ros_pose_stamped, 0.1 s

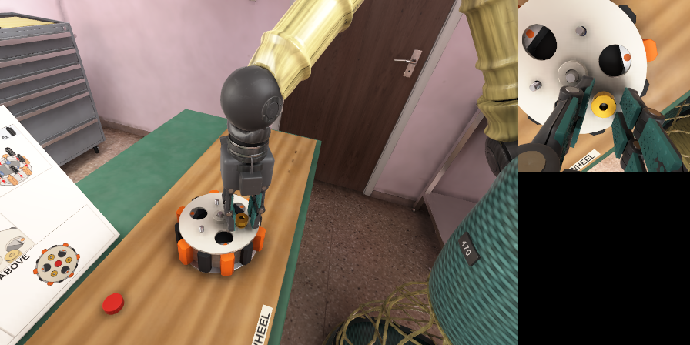R 614 67 105, 0 0 -100, -86 -50 0, 32. Camera 518 389 463, 18 -78 -60, -95 -30 10
pose: {position: {x: 0.6144, y: 0.0673, z: 0.1049}, orientation: {x: 0.867, y: -0.498, z: -0.001, w: 0.001}}
gripper: {position: 0.0324}

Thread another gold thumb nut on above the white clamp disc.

pose: {position: {x: 0.6151, y: 0.0647, z: 0.1202}, orientation: {x: 0.868, y: -0.496, z: -0.001, w: 0.001}}
